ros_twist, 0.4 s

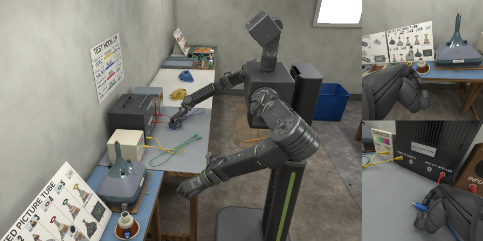R 515 -364 4, -7 46 -88, 99 17 1, 9, tips 15 24 90, 14 56 93, 5 37 63, -8 34 55, -18 33 50. L 353 371 162, 23 -40 -88, -87 -50 0, 8, tips 15 -25 91, 15 -54 92, 5 -36 62, -9 -34 55, -18 -32 50. Base. Camera 258 1160 911, 13 -87 -48, -99 -14 -1

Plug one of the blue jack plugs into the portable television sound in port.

right_twist: {linear: {x: -0.011, y: -0.002, z: -0.009}, angular: {x: 0.00, y: 0.00, z: 0.00}}
right_gripper: {position: 0.009}
right_thumb: {thumb_x: 0.000, thumb_y: 0.000, thumb_z: 0.000}
right_index: {index_x: 0.004, index_y: -0.004, index_z: -0.004}
right_middle: {middle_x: 0.000, middle_y: 0.000, middle_z: 0.000}
right_ring: {ring_x: 0.000, ring_y: 0.000, ring_z: 0.000}
right_little: {little_x: 0.000, little_y: 0.000, little_z: 0.000}
left_twist: {linear: {x: -0.001, y: 0.000, z: 0.000}, angular: {x: 0.00, y: 0.00, z: 0.00}}
left_gripper: {position: 0.008}
left_thumb: {thumb_x: 0.000, thumb_y: 0.000, thumb_z: 0.000}
left_index: {index_x: 0.000, index_y: 0.000, index_z: 0.000}
left_middle: {middle_x: 0.000, middle_y: 0.000, middle_z: 0.000}
left_ring: {ring_x: 0.000, ring_y: 0.000, ring_z: 0.000}
left_little: {little_x: 0.000, little_y: 0.000, little_z: 0.000}
cmd_vel: {linear: {x: 0.000, y: 0.000}, angular: {z: 0.000}}
